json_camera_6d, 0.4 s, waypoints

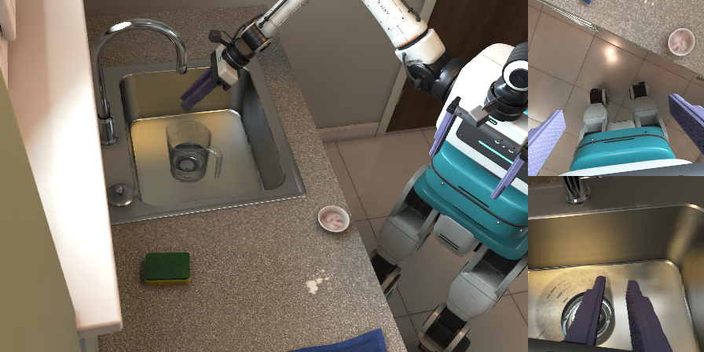R -205 -199 1614, -72 57 40, -11 -66 74, 26. L 385 -12 1158, -11 62 78, -73 -58 36, 128. Camera 2101, 11 -62 -78
{"right": {"position": [-0.205, -0.199, 1.614], "rotation": [-0.682, -0.491, -0.543, -0.114, -0.662, 0.741], "gripper": 0.026}, "left": {"position": [0.385, -0.012, 1.158], "rotation": [-0.675, 0.530, -0.514, -0.730, -0.580, 0.360], "gripper": 0.128}}

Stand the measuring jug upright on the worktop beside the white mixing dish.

{"right": {"position": [-0.183, -0.174, 1.632], "rotation": [-0.926, -0.323, -0.197, 0.092, -0.698, 0.710], "gripper": 0.026}, "left": {"position": [0.385, -0.011, 1.158], "rotation": [-0.675, 0.530, -0.513, -0.730, -0.580, 0.360], "gripper": 0.128}}
